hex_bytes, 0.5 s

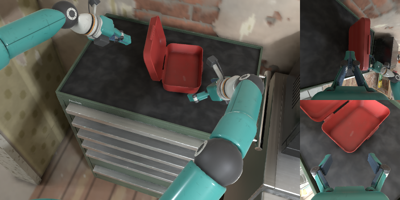R 171 785 595, -40 74 54, 80 0 60, 96. L -83 655 702, 63 70 34, 76 -63 -13, 0. Camera 828, -1 82 58, 100 1 0

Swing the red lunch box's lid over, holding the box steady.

85E7F796D8008008000007ED874971800800800FF2
